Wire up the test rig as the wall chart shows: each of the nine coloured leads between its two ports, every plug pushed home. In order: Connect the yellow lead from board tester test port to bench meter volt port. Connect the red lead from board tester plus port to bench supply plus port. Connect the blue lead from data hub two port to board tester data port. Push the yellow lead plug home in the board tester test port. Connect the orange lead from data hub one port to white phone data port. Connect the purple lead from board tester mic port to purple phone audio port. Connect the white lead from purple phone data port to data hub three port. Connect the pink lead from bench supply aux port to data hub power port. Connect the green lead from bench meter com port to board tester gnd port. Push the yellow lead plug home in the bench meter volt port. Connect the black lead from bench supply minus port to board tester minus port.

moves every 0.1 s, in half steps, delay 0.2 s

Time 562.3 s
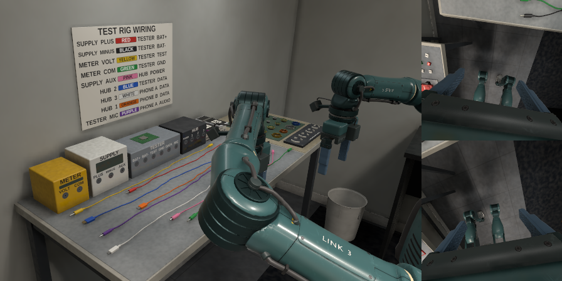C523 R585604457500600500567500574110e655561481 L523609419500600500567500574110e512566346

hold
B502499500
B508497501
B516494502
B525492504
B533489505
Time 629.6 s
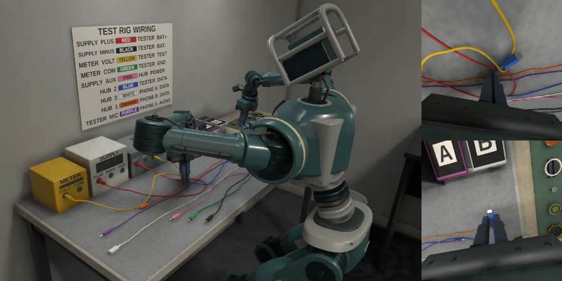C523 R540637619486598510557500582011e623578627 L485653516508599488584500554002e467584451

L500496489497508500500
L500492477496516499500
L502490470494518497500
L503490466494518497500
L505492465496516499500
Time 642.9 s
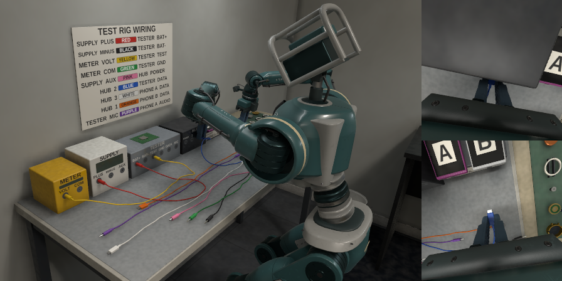C523 R541637619485598510557500582011e623578627 L495644595486599509559501581015e492583516

hold
L500500497
hold
L500500497499500499510
L500500497499500499509
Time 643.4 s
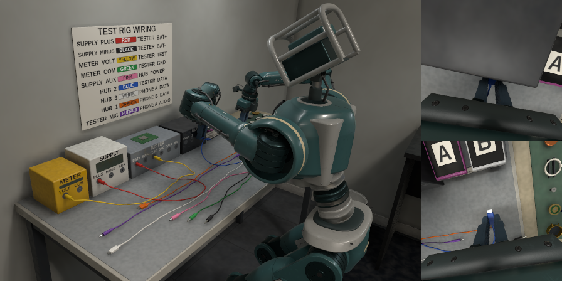C523 R541637620486598510557500582011e623578627 L495644595485598511558500581015e491582515

hold
hold
L503498500
L504484499
R499500499 L506468492500498500503
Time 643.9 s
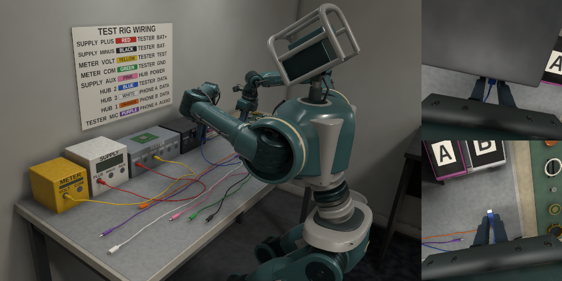C523 R541637619486598510557500582011e623578627 L495644595486598510558500581024e491583515

R489500488 L498458463500488500500e482462470
R474500473 L486460430500476500500
R450500448 L468476400500464500500
R429500427 L457494383499456499500
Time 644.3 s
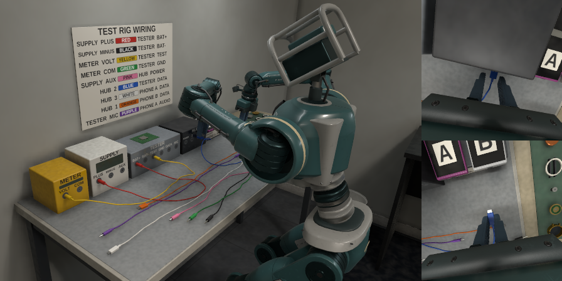C523 R539637618486598510557500582011e619577627 L495637590485598510553500585027e487576509

R417500414e389464485 L450502376499452499500
R413500412e384466475 L451502375499452499500
R413500409e383474465 L454500375499452499500
R411500408 L454502375499452499500
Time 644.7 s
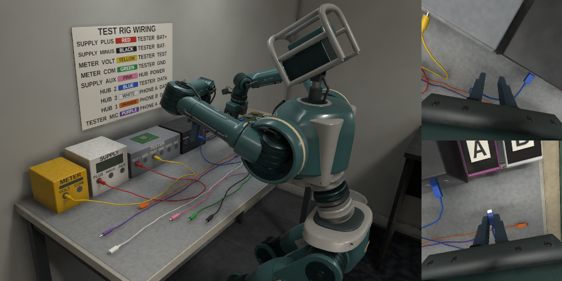C523 R523637602486598510557500582011e597570624 L486635565482598505524500597027e476571487

R411500408 L453502373499452499500e480492386
R413500409 L453502373499452499500e488496384
R411500408 L451502375499450499500e495504385
R411500408 L451502375499450499500
